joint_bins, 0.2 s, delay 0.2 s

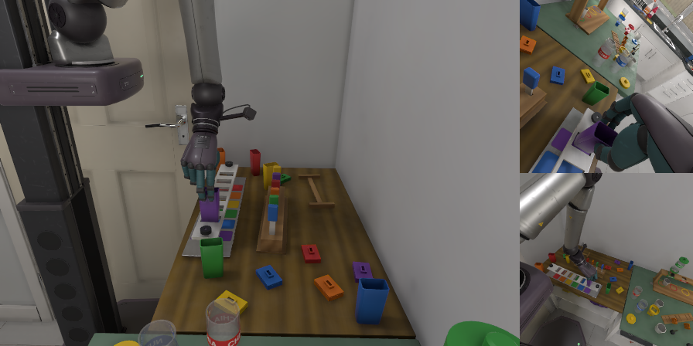R joints 26 60 17 123 80 -52 -3, 352 -161 130, -2 -1 -100, -9 -100 1, 23, tips 15 28 124, 23 66 125, 6 66 125, -10 43 56, -22 42 50. Torso joints 946. Camera 438 -843 493, 4 91 -42, 100 -4 1

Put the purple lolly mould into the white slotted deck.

129 135 128 125 124 126 132 21 128 128 128 128 128 128 128 128 128 128 128 128 128 128 128 128
